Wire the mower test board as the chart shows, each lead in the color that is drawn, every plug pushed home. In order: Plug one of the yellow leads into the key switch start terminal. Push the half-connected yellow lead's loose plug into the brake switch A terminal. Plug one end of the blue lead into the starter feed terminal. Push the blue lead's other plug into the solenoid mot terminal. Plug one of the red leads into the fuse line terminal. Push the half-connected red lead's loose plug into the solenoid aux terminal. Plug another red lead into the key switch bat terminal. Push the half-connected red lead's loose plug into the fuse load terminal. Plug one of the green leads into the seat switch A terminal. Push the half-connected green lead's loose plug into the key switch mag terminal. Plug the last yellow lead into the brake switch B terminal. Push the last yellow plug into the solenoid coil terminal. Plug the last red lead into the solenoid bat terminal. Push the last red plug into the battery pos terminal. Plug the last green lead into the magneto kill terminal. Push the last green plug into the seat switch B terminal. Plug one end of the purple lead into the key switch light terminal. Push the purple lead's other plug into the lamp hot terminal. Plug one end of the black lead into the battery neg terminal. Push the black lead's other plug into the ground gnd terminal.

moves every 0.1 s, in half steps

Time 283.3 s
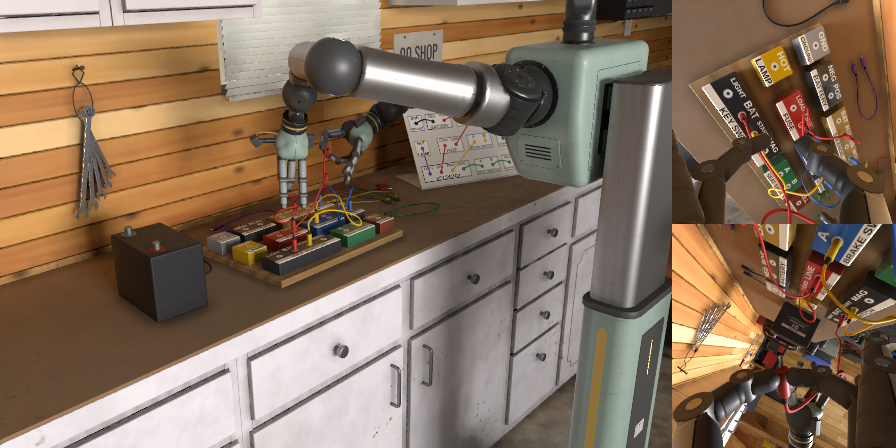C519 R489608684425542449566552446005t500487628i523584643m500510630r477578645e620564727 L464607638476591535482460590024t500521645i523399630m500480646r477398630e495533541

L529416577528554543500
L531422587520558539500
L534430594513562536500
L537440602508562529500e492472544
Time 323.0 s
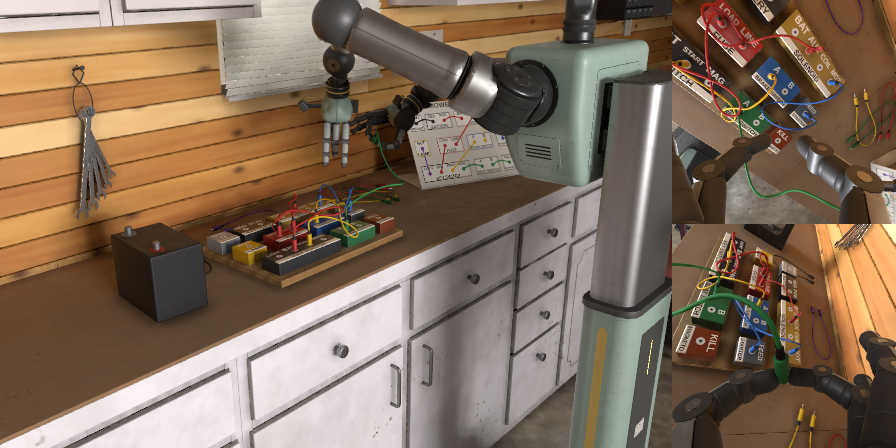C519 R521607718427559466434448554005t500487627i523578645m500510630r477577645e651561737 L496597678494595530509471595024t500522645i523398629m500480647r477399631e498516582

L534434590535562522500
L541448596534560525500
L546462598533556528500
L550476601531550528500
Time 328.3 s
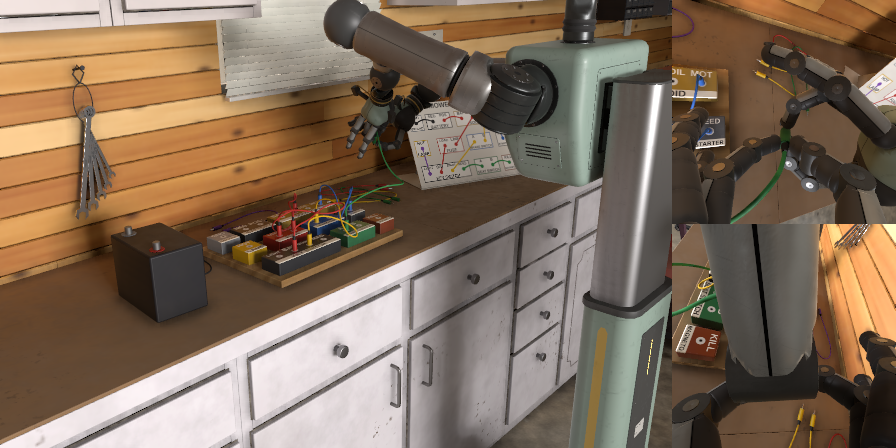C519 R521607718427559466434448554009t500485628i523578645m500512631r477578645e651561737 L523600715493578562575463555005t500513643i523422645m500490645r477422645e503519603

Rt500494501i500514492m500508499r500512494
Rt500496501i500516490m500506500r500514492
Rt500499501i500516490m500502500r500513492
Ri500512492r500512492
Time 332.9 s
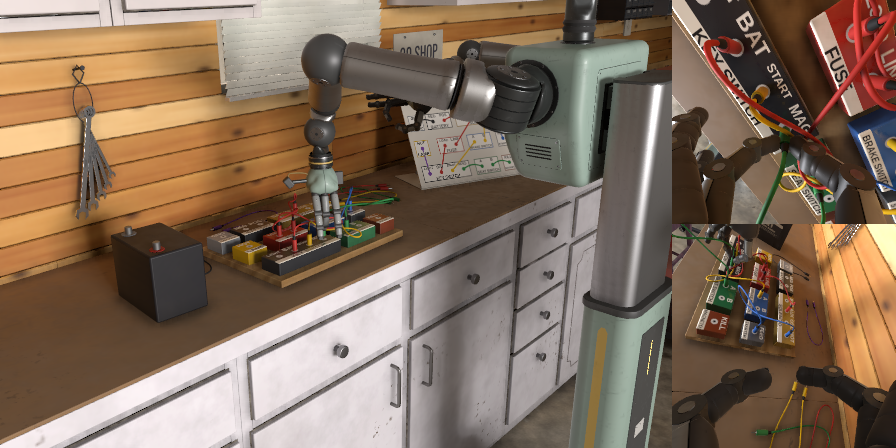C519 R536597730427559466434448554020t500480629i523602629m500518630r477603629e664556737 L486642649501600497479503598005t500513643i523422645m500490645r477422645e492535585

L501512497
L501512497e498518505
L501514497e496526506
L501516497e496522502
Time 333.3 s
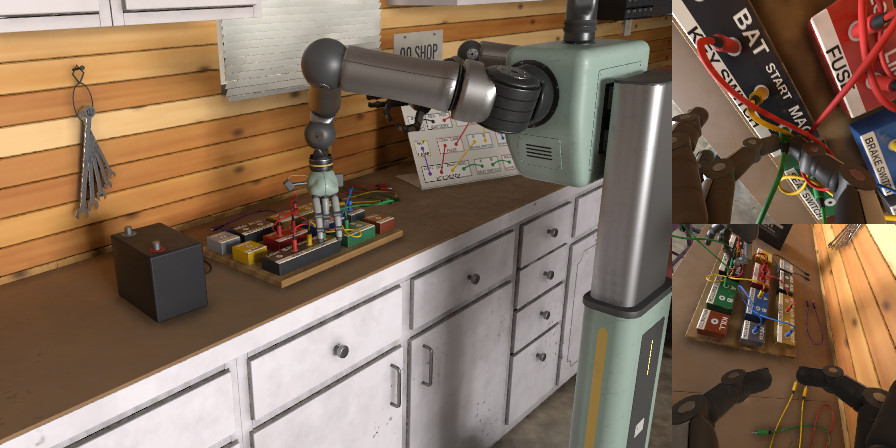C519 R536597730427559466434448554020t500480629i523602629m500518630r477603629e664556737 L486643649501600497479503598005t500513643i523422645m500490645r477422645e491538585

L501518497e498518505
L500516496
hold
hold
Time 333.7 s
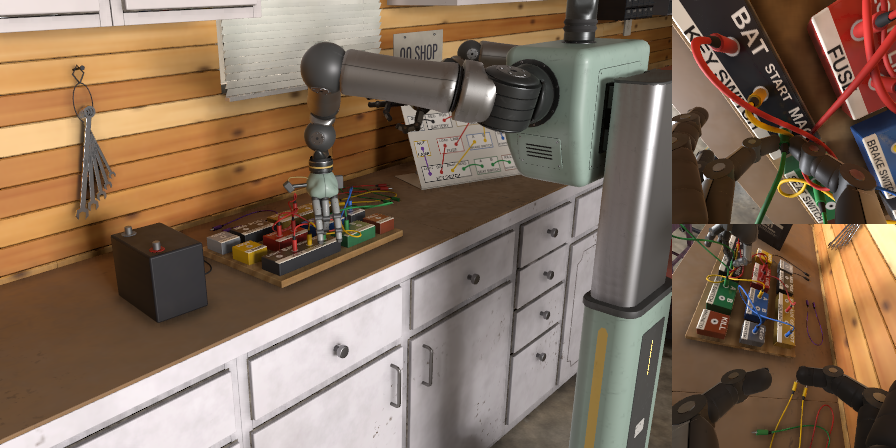C519 R536597730427559466434448554020t500480629i523603629m500518630r477603629e664556737 L486645649500600497479503598005t500513643i523422645m500490645r477422645e491539585

hold
hold
hold
L501506497t500482491i500498499m500528483r500498499
L501502497t500492496i500489495m500514493r500488494
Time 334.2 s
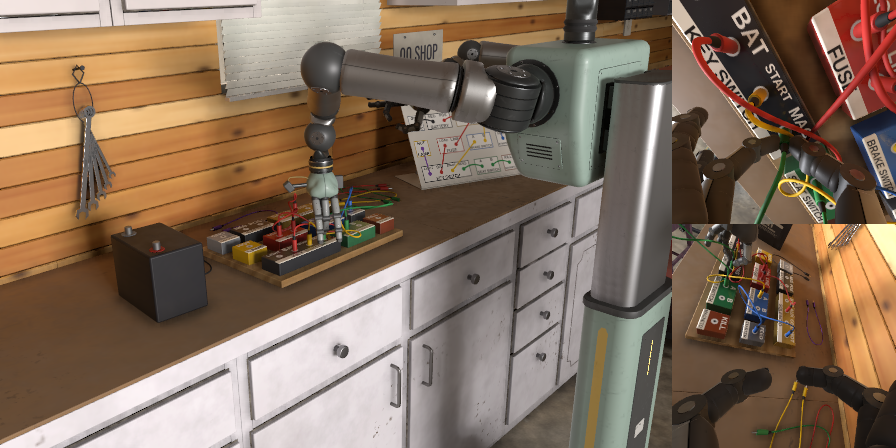C519 R536597730427559466434448554020t500480629i523603629m500518630r477603629e664556737 L486644649501600497480503598005t500513643i523421644m500490645r477421645e491539585

L501500497t500504501i500484491m500497500r500486492
L501496497t500509502i500482489m500490502r500483490
L498494496t500510502i500487491m500489502r500487491
L496492495t500509502i500490492r500488491
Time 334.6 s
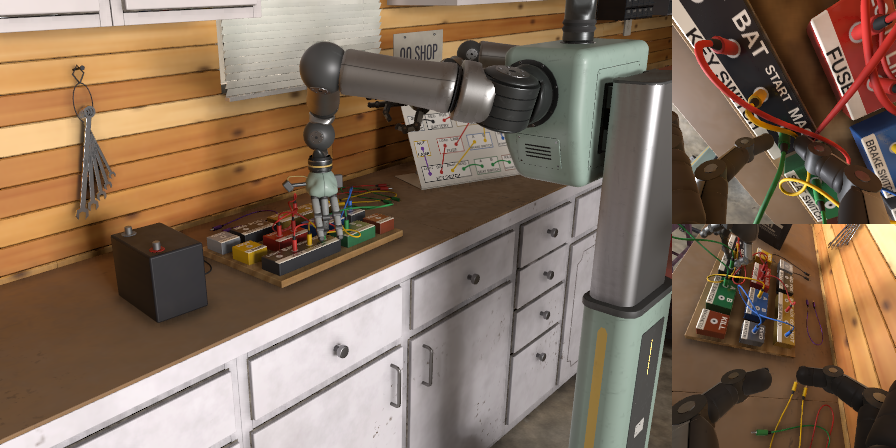C519 R536597730427559466434448554020t500480629i523603629m500518630r477603629e664556737 L486644649501600497480503598022t500520645i523401633m500481646r477403634e491539584

L491484495t500507501m500497500
L484476493
L475464493i500497497m500501500
L471454492t500501500
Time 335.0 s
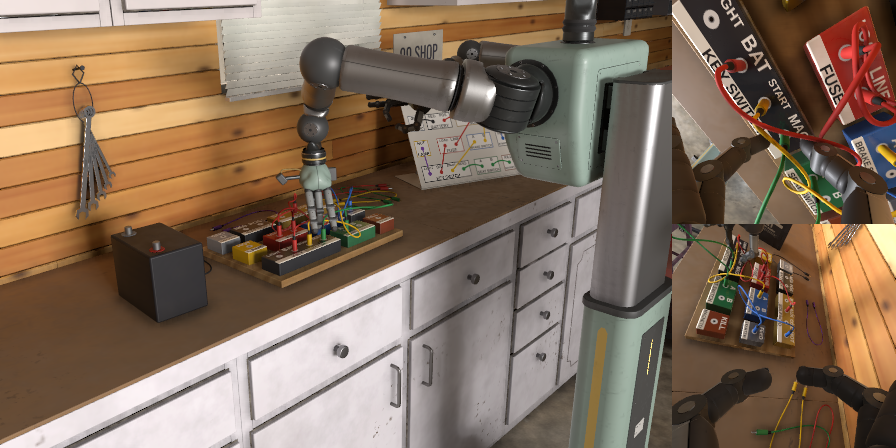C519 R536597730427559466434448554020t500480629i523603629m500518630r477603629e664556737 L481638648501600497480503598028t500525645i523399631m500479646r477398630e491536582

L470438491t500498500
L473426492t500497500i500497497
L478422494t500496500
L484430493
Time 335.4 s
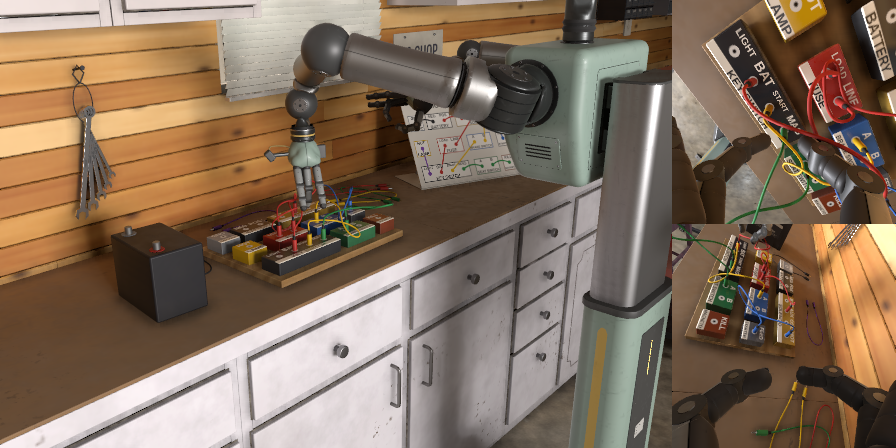C519 R536597730427559466434448554020t500480629i523603629m500518630r477603629e664556737 L475622647501600497480503598025t500522645i523400631m500480646r477398629e492530579

L491446495e511468506
L497464497e511472511
L499482498e506484510
L501494497t500501500
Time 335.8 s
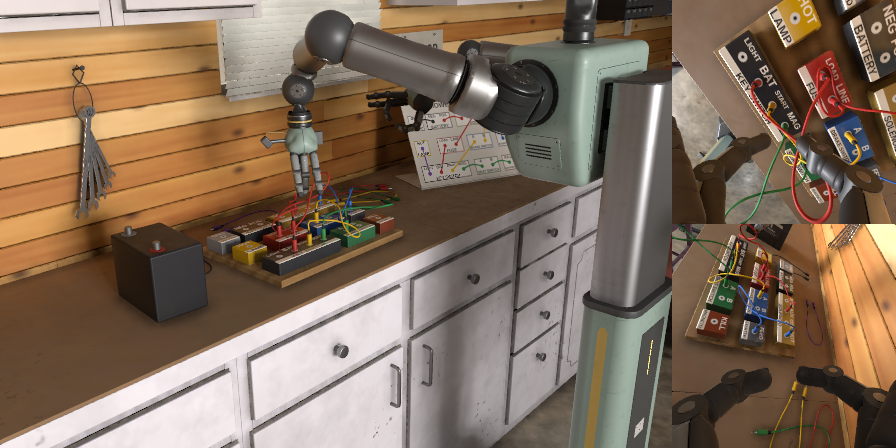C519 R536597730427559466434448554020t500480629i523603629m500518630r477603629e664556737 L474616646501600497479503598024t500521645i523400631m500480646r477398629e494524579

L502498499
hold
hold
hold
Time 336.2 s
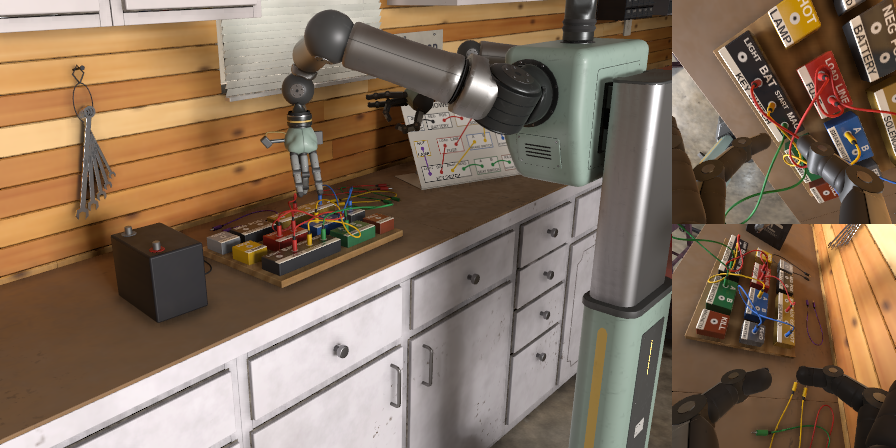C519 R536597730427559466434448554020t500480629i523603629m500518630r477603629e664556737 L474616646501600497479503598025t500522645i523400631m500480646r477398629e494524579

hold
L504500498
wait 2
L502498499
hold
B501499503
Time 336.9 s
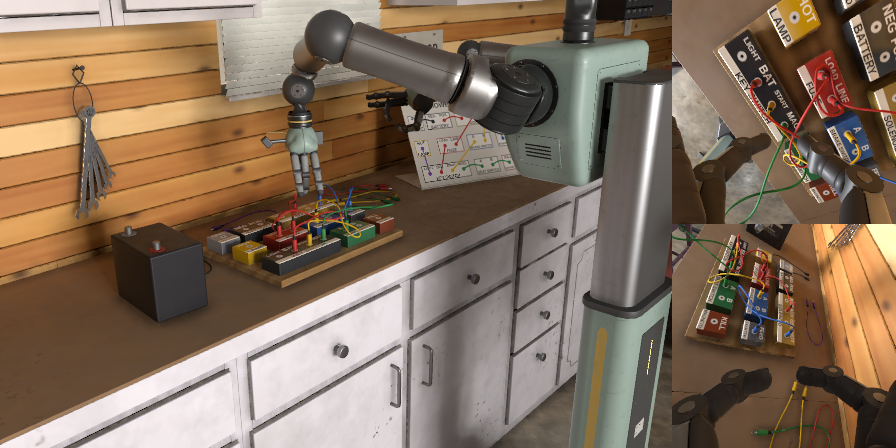C519 R536597730427559466434448554020t500480629i523603629m500518630r477603629e664556737 L474616647501600497480503598025t500522645i523400631m500480646r477398629e494524580

B503496513
B506492527
B510489541
B513486553
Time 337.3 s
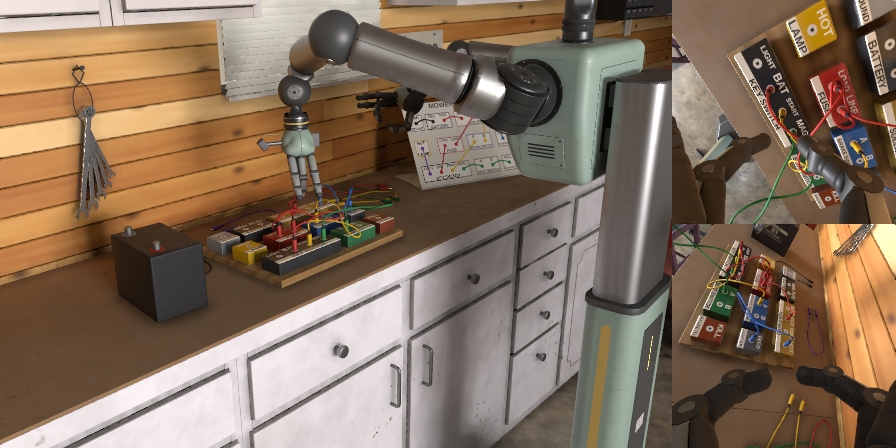C519 R527597726429559461430448549020t500480629i523603629m500518630r477603629e654556744 L472616638501600497472503596025t500522645i523400631m500480646r477398629e496524573

B515484561
B516482569
B517481571
B517481572
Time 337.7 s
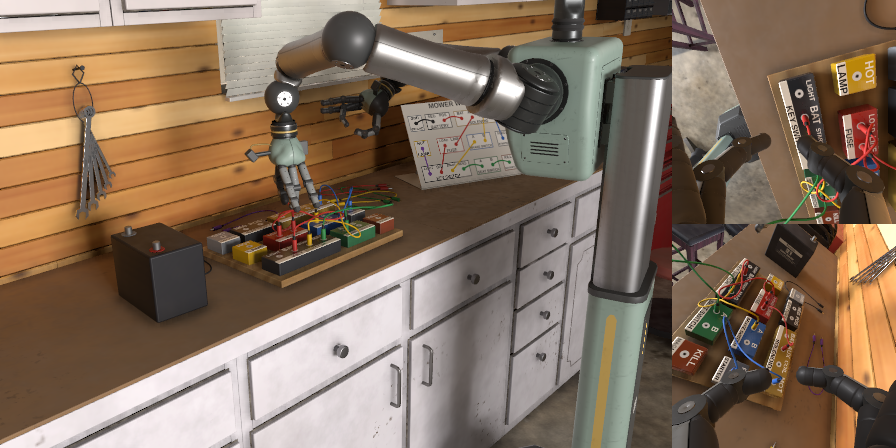C519 R503597713439559447421448534020t500480629i523603629m500518630r477603629e624556756 L467616616502600497453503588025t500522645i523400631m500480646r477398629e504524557

B517482569
B515484563
B513486555
B510488544
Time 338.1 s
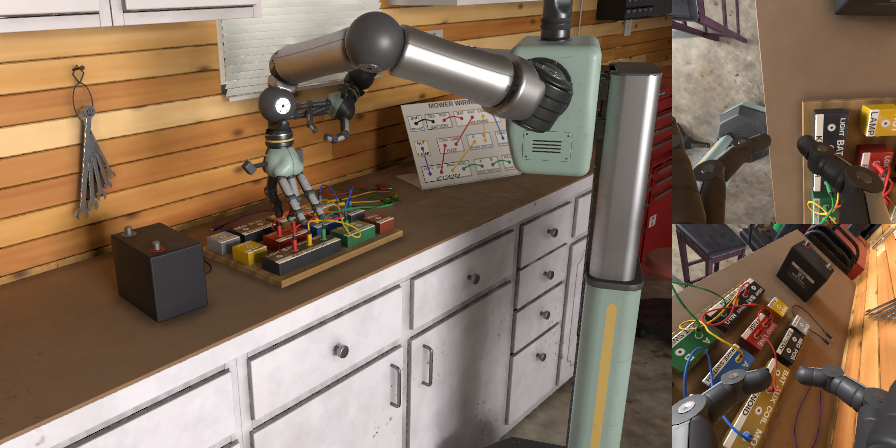C519 R483597696450559437416448518020t500480629i523603629m500518630r477603629e594556761 L466616594502600497437503578025t500522645i523400631m500480646r477398629e514524543

B507491531
B504495517
hold
hold
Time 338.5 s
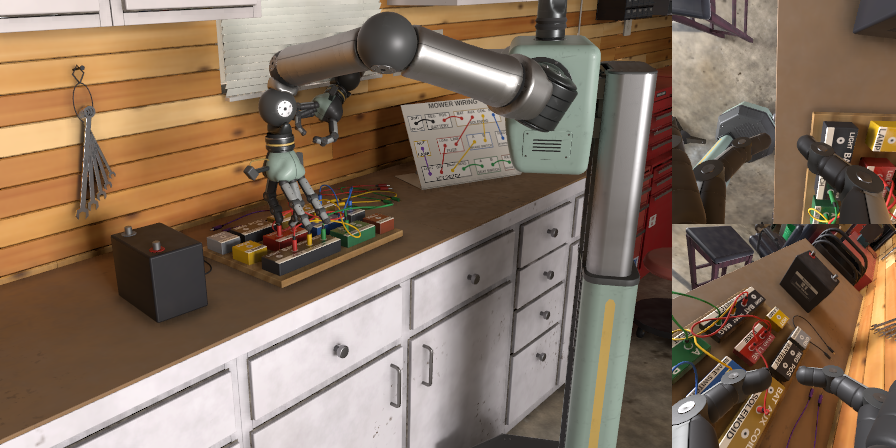C519 R477597690454559434415448513020t500480629i523603629m500518630r477603629e584556762 L467616587502600498433503574025t500522645i523400631m500480646r477398629e518524539

hold
hold
hold
hold
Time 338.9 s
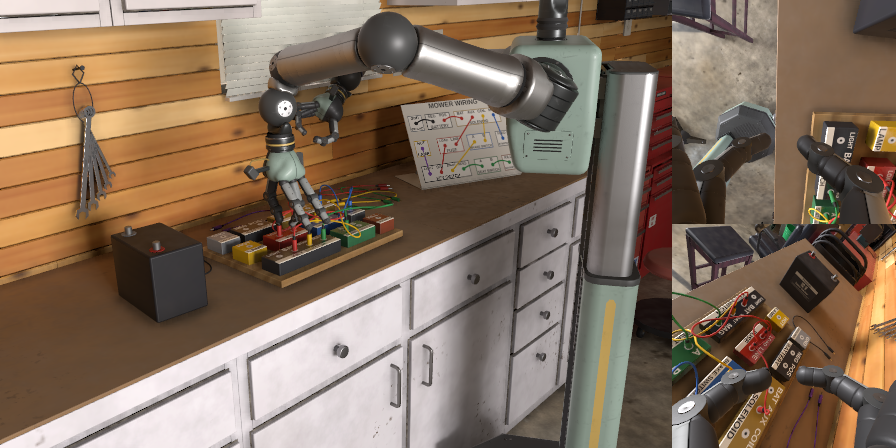C519 R478597690454559434415448513020t500480629i523603629m500518630r477603629e584556762 L467616587502600498433503574025t500522645i523400631m500480646r477398629e518524540

hold
hold
R514502507506494504500
R528506517514488507500
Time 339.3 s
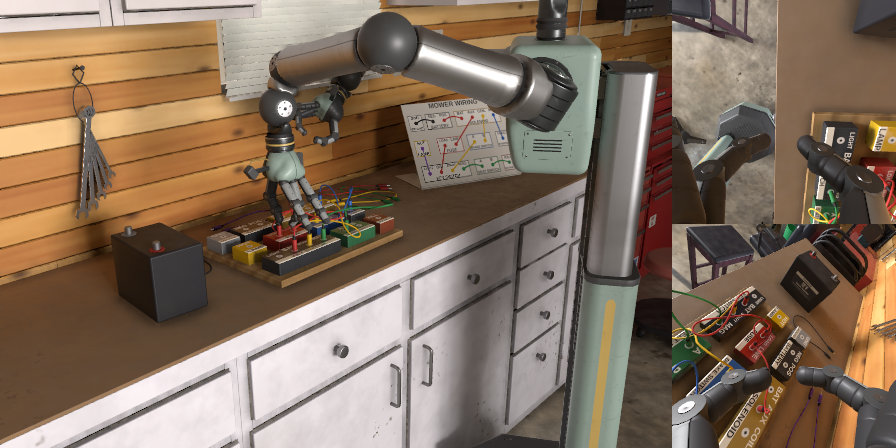C519 R478597691454560434416447511020t500480629i523603629m500518630r477603629e585556762 L467616587502600498433503574025t500522645i523400631m500480646r477398629e518524540

R544514534525478509500
R557524550536468513500
R565532564544458517500
R570542575549448519500
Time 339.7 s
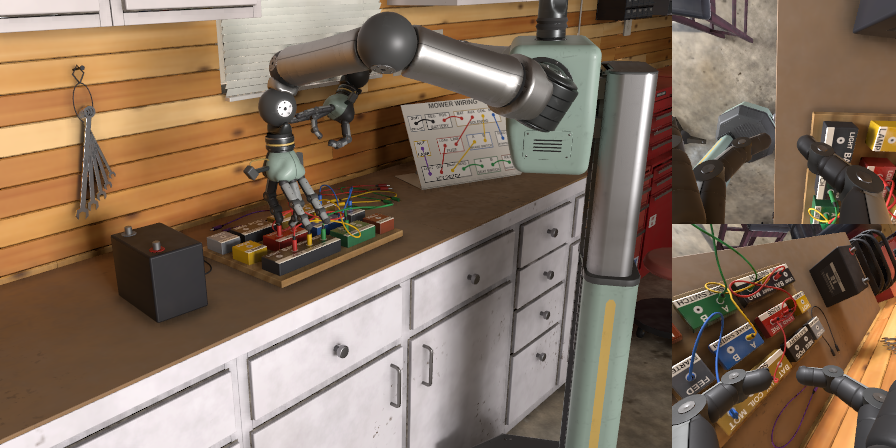C519 R490603701462571441423440478020t500480629i523603629m500518630r477603629e591552765 L467616587502600498433503574025t500522645i523400631m500480646r477398629e518524540

R559550582548444517500
R547556584547442513500e497470499
R536558587544440512500
R523560588542440509500
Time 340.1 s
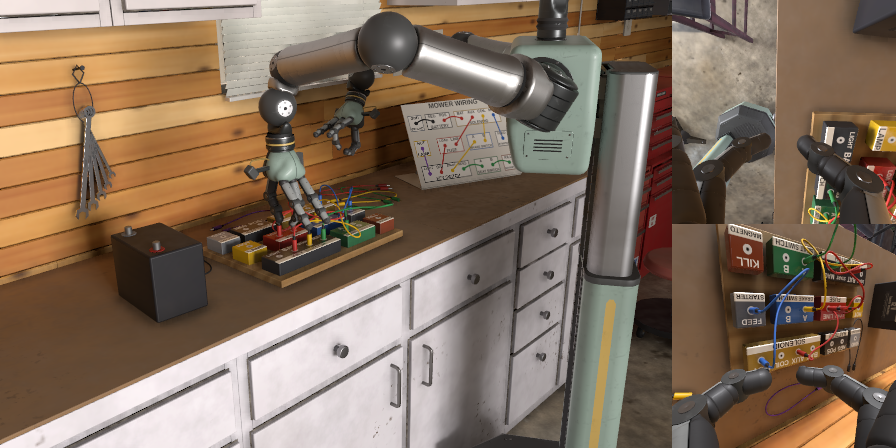C519 R501615721475585454451448430020t500480629i523603629m500518630r477603629e593546766 L467616587502600498433503574025t500522645i523400631m500480646r477398629e518524540

R511568591540438508500
R503572592536436505500
R493574594533436502500
R483574591532438500500
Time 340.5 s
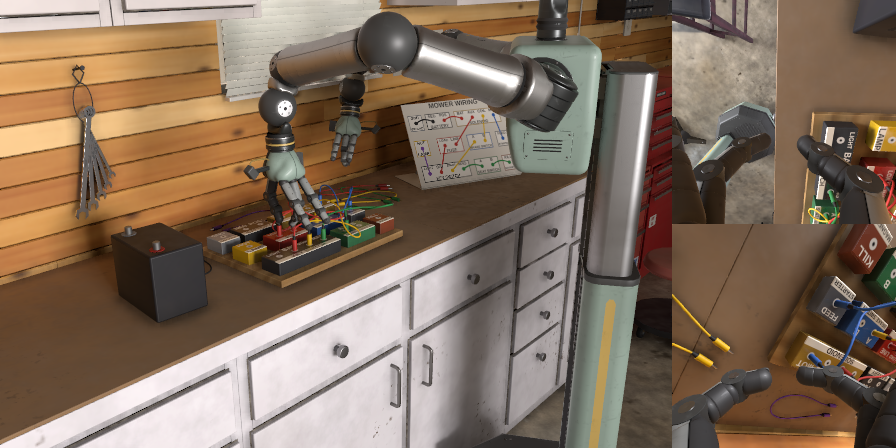C519 R502629739488594468488466407020t500480629i523603629m500518630r477603629e582545761 L467616587502600498433503574025t500522645i523400631m500480646r477398629e518524540

R477576587527442498500
R472572580523448497500
R472562568520456496500
R474548554516464498500e416548411
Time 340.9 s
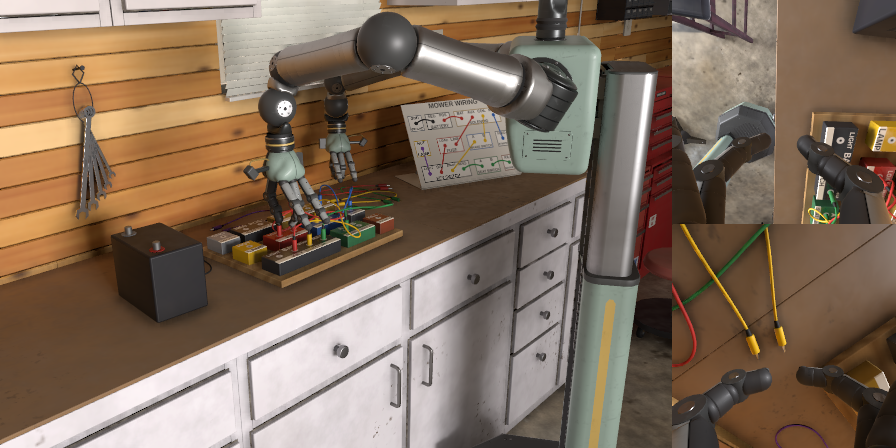C519 R496647760502599484531484406020t500480629i523603629m500518630r477603629e562550745 L467616588502600497433503574025t500522645i523400631m500480646r477398629e518524540

R482532535510476498500e440542427
R490518519506486500500e462538449
R496506506
R502500499503498501500
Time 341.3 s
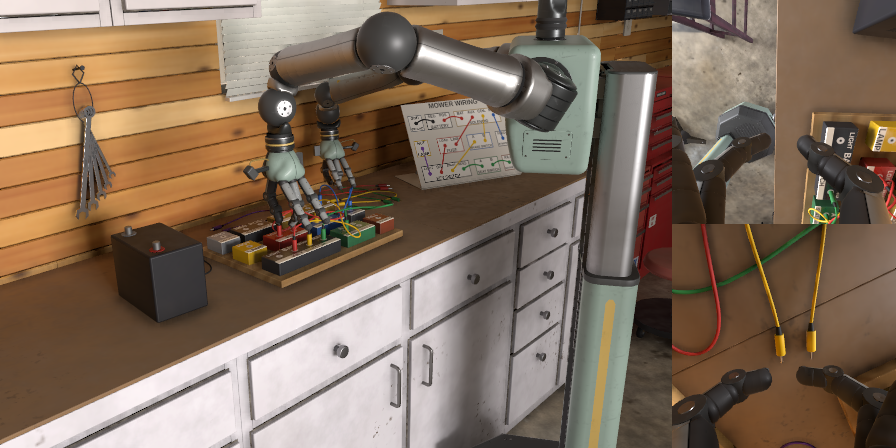C519 R493652766505599489543488410020t500480629i523603629m500518630r477603629e554557735 L467616587502600498433503574025t500522645i523400631m500480646r477398629e518524540

hold
hold
hold
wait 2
R507498495
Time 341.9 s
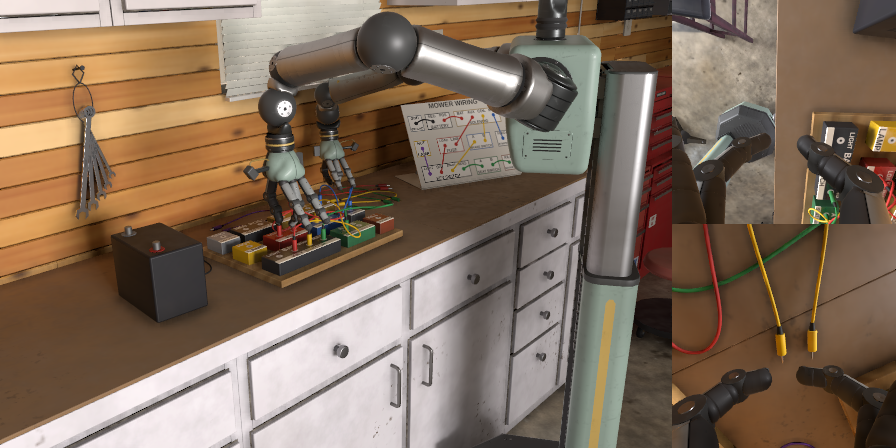C519 R493652766505599490543489411020t500480629i523603629m500518630r477603629e554557735 L467616587502600498433503574025t500522645i523400631m500480646r477398629e518524540

hold
hold
hold
R506506498
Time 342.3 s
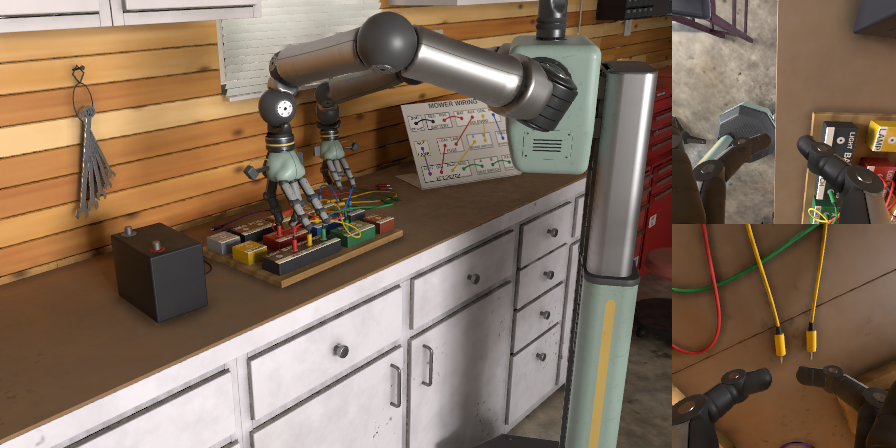C519 R493652766505599490543489411020t500480629i523603629m500518630r477603629e554556736 L467616587502600498433503574025t500522645i523400631m500480646r477398629e518524540

R505516496
R504528494
R504536494
R506542493
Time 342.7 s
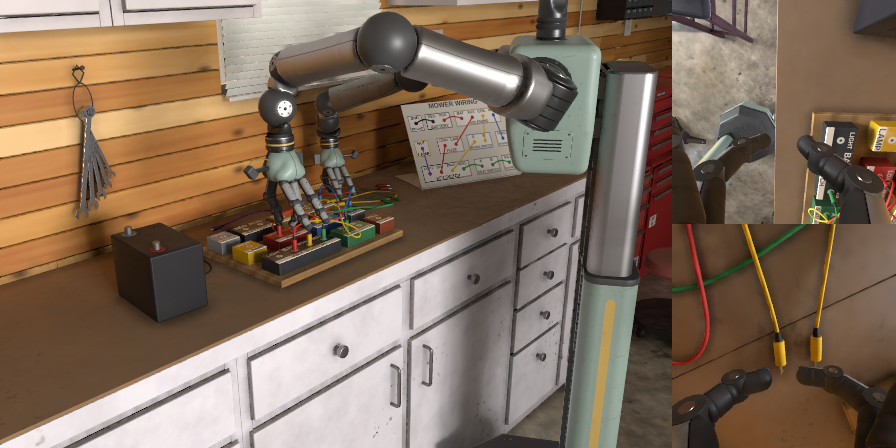C519 R493659765505599490543488411020t500480629i523603629m500518630r477603629e553561734 L467616587502600498433503574025t500522645i523400631m500480646r477398629e518524540

R502538495
R505532496
R506520498t500502500m500499500
R506512498t500501499i500500501m500498499
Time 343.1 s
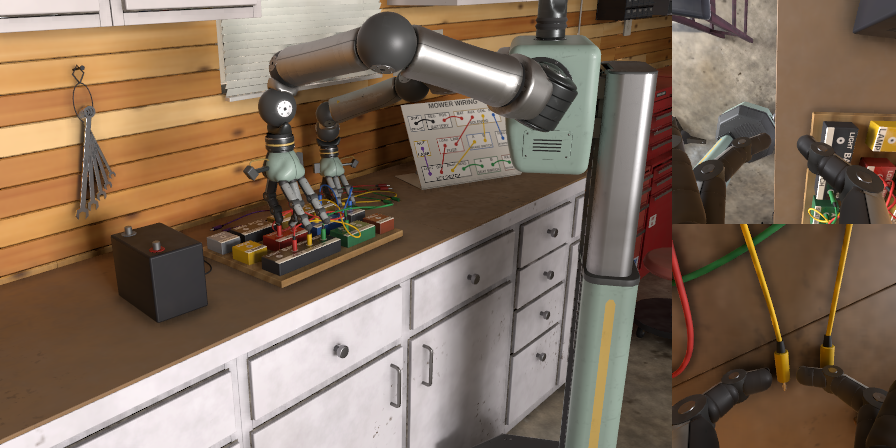C519 R492666765505599490543488411019t500481629i523603629m500518630r477603629e552567731 L467616587502600498433503574025t500522645i523400631m500480646r477398629e518524540

R507506495t500504498i500497503m500493497r500498502
Rt500499500i500500501m500500501r500499500
R506502498t500502499i500499501m500496499r500499501
Rt500504499i500497503m500494498r500496503
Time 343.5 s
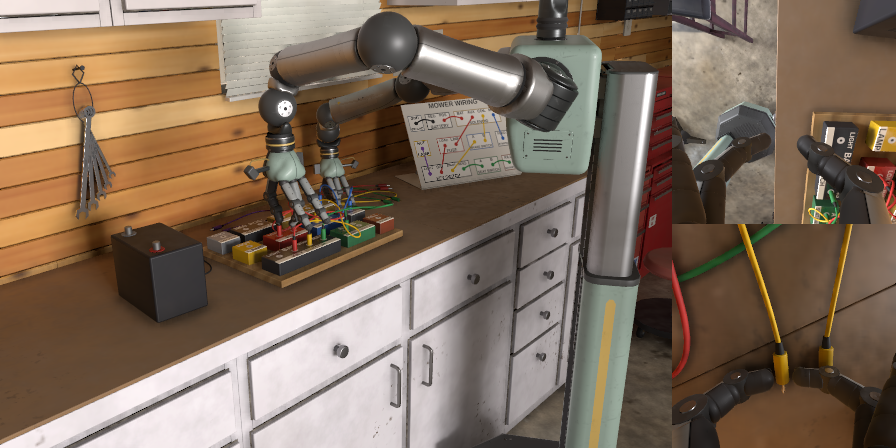C519 R492666765505599489543488411014t500482628i523602630m500515629r477600632e552568731 L467616587502600498433503574025t500522645i523400631m500480646r477398629e518524540

Rt500508497i500494505m500489495r500494504
Rt500508497m500489495r500493506
Rt500508497i500494505m500491496r500494505
Ri500494505m500490496r500493504
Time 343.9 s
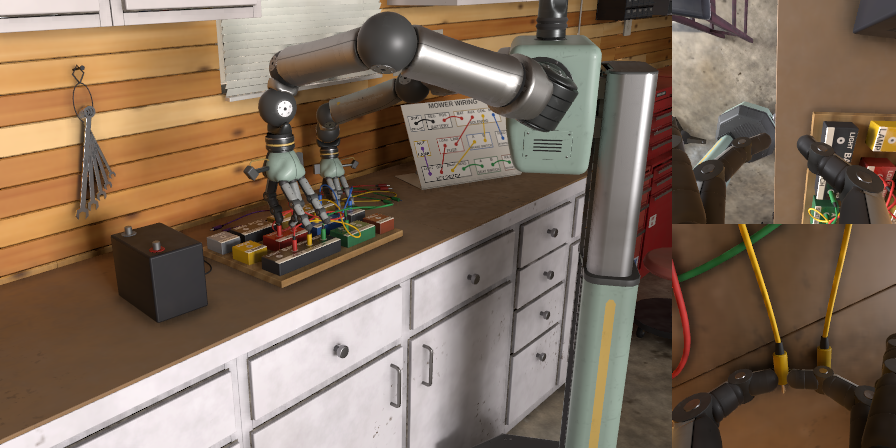C519 R492666765505599489543488411006t500486627i523595636m500510627r477593637e552568730 L467616587502600498433503574025t500522645i523400631m500480646r477398629e518524540

Ri500493505r500493504
Rt500508496i500495503m500489495r500495503
Ri500497502m500488494r500493504
Ri500497502r500493504
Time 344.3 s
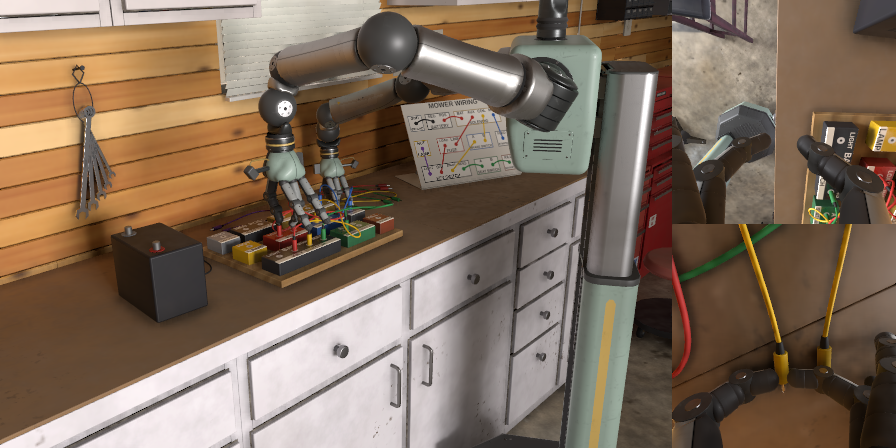C519 R492666765505599490543488411006t500486628i523589640m500510628r477585642e552568730 L467616587502600498433503574025t500522645i523400631m500480646r477398629e518524540

R506502498t500508496i500496502
R506494498i500497501r500496502
R506484498
R506464500499502503500i500496502r500497501
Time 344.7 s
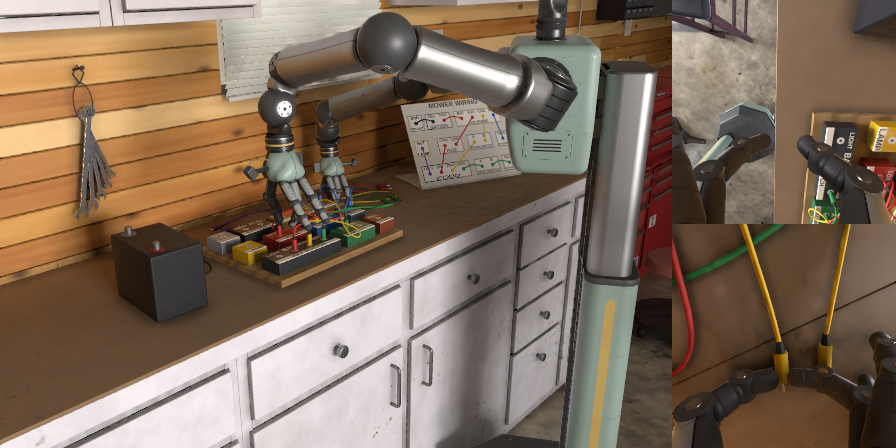C519 R492664765505599489543488411006t500487628i523585642m500510629r477580644e552567731 L467616587502600498433503574025t500522645i523400631m500480646r477398629e518524540

R510446498495506504500i500494503m500487493r500497501
R518428497489516509500
R524414496479526513500
R530402499468538517500i500497501m500487492
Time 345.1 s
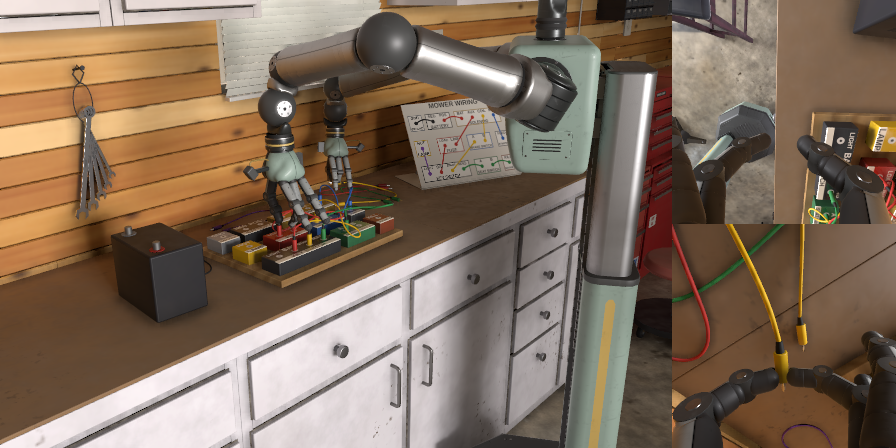C519 R494650764497598481534483407006t500486628i523580644m500510629r477578645e562554745 L467616587502600498433503574025t500522645i523400631m500480646r477398629e518524540

R535396496459548521500
R538392498452552520500
R540390497447556517500
R539392495442556511500
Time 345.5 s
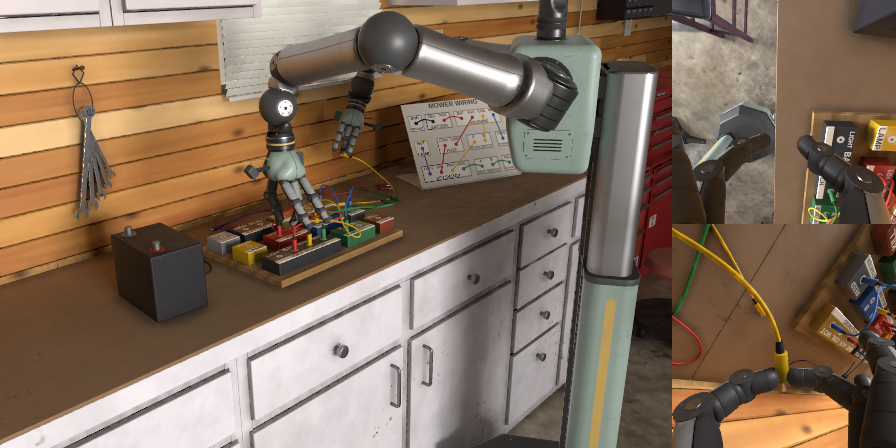C519 R501624763467582454497451413006t500486628i523577645m500510629r477578645e591550765 L467616588502600498433503574025t500522645i523400631m500480646r477398629e518524540

R541388494439556505500
R540390492439554499500
R543392493439550493500
R544396491437548489500
